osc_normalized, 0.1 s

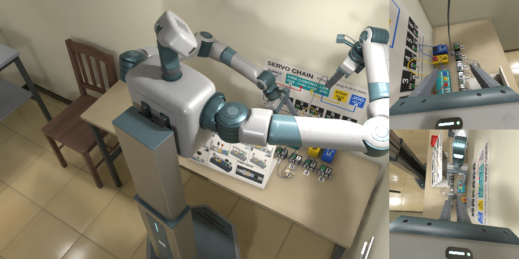R 528 -368 544, -3 37 -93, 100 6 0, 14. L 532 -240 218, 8 -57 -82, -99 -14 0, 103. Base. Camera -567 -718 1528, 46 47 -75, 65 -76 -8

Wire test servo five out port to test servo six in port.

[0.029, 0.006, 0.022, 0.025, 0.003, 0.031, 1.00, 0.013, -0.042, -0.021, 0.000, 0.000, 0.000, -0.68, 0.000, 0.000, 0.000]
